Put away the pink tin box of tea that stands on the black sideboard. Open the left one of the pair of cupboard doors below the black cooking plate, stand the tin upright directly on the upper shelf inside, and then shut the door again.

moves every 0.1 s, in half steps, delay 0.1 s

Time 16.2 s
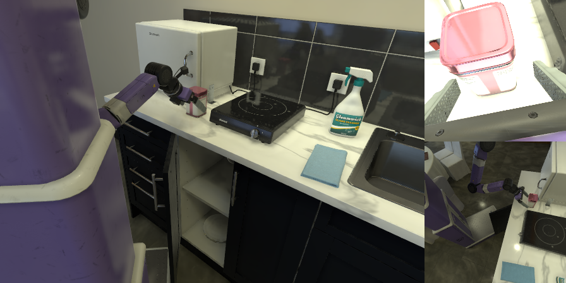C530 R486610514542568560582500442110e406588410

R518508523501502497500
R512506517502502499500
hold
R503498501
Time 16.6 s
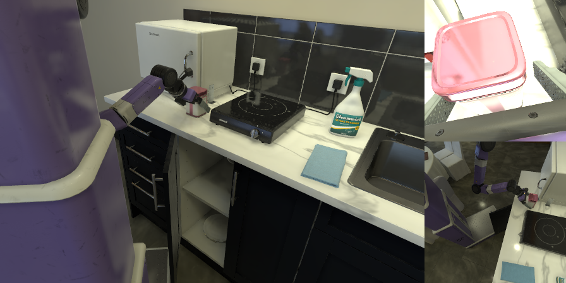C530 R490612520543567560581500441110e407591417

R502498499500500500460
R499498498500500500460
R499498498500500500460
R500498500500500500460
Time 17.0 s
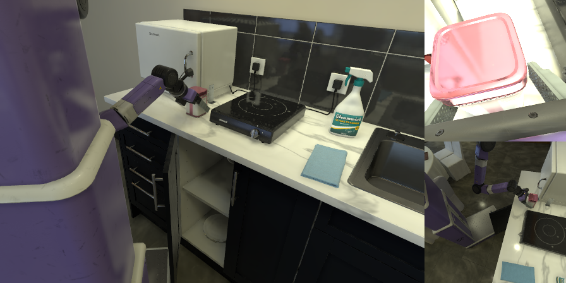C530 R490612521544567560581500441085e408592418

R500498500500500500490
R500498500500500500490
R500498500500500500490
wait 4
R497486491
R492474477500504500500
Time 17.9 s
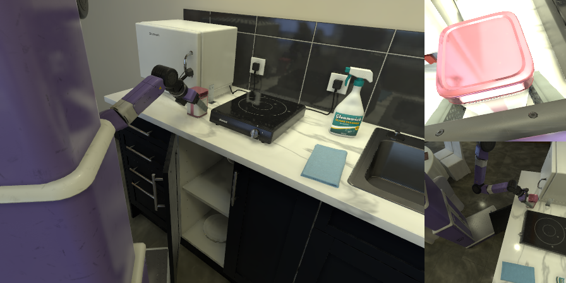C530 R490612521544567560581500441074e408592418

R487464447501510497500
R482462422503516497500
R480470403504518499500
R482480396502520499500
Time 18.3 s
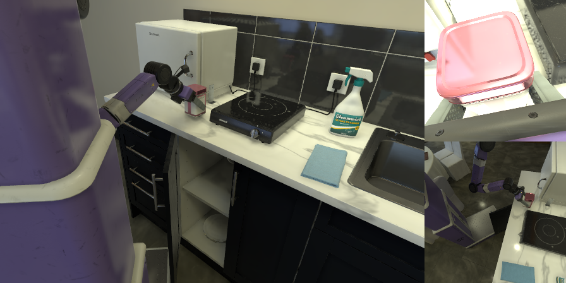C530 R488606510549566557576500435074e402588409

R486486393502520499500
R489492392501520497500
R493498391501520497500
R498504391501518497500
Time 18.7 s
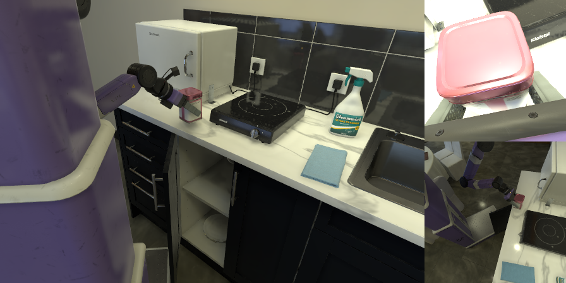C530 R485603486558565550565500424074e386578394

R501508390501516497500
R508514390501516497500
R513520392502516499500
R518526397500514500500
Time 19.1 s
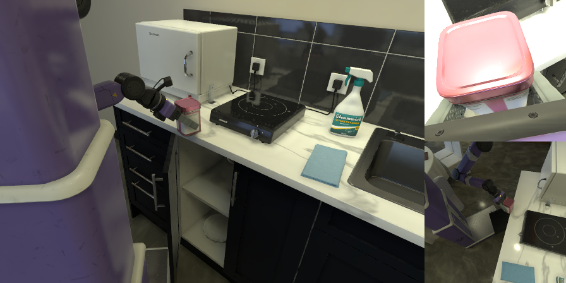C530 R486605462565563543555500416074e371566385

R526534401499512498500
R532542407499510498500
R537552416
R542560425
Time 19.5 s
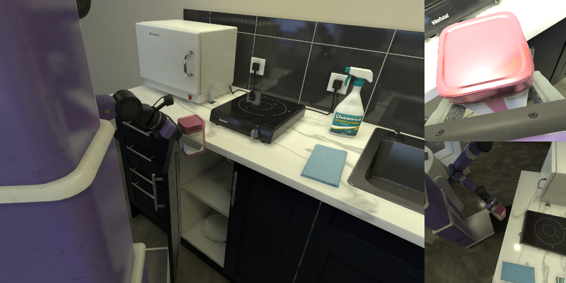C530 R491613440569562537547500412074e368557380

R545570439
R547578451499498503500
R545586464499494503500
R542592473499490503500
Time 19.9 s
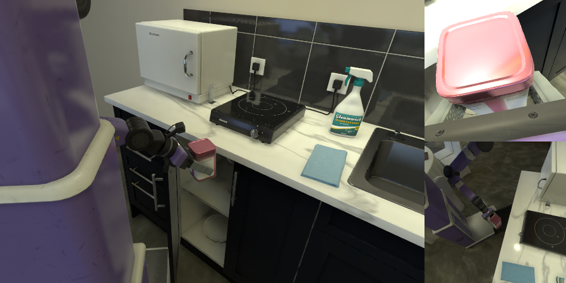C530 R502629426568563537547500412074e382552373

R534592480499488503500
R528588482497486503500e665448496
R517590482496480501500e657468524
R504592482497472503500e649494548
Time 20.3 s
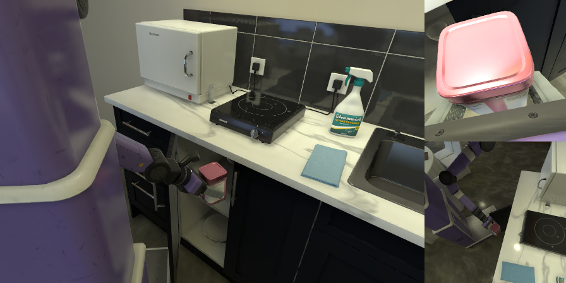C530 R510649421564564542555500416074e415541369

R494574475497468503500e619508555
R483550474497466503500
R479526473497468503500
R480510477497474503500
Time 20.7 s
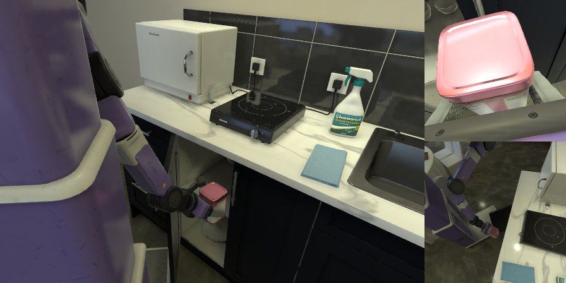C530 R509665416551566555573500432074e441542380

R487502485498484501500
R494500496500494500500
hold
hold
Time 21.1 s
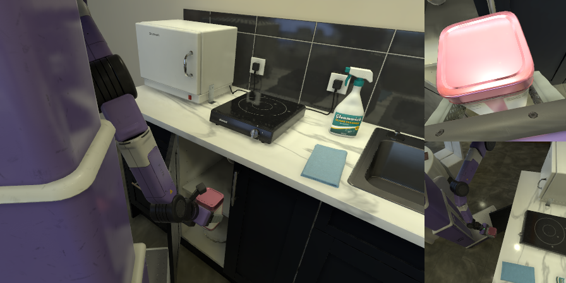C530 R506667413543567561582500442074e446543384

hold
R499506498e502508499
R499520498e502522499
R498534501e500536500
